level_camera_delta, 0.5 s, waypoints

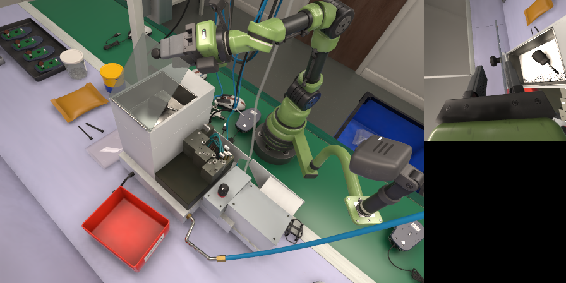R -39 325 449, -90 41 13, 42 77 48, 38. Camera 768, 11 81 58, 99 -13 0

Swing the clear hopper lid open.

R445470433486486500524
